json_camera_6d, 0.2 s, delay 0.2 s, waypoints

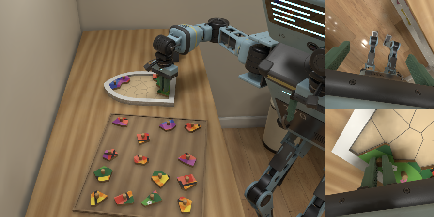R 8 -89 1581, 0 80 59, -75 -39 54, 11. L 399 49 975, 1 80 60, -66 -45 61, 110. Base. Camera 915, -1 -80 -60
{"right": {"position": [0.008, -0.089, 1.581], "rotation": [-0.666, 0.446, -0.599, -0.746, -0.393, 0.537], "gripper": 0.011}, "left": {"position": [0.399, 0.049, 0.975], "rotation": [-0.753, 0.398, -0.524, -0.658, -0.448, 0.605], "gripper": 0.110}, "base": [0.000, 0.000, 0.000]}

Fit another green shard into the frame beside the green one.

{"right": {"position": [0.009, -0.087, 1.582], "rotation": [-0.659, 0.449, -0.604, -0.752, -0.389, 0.532], "gripper": 0.007}, "left": {"position": [0.399, 0.049, 0.975], "rotation": [-0.753, 0.398, -0.524, -0.658, -0.448, 0.605], "gripper": 0.110}, "base": [0.000, 0.000, 0.000]}
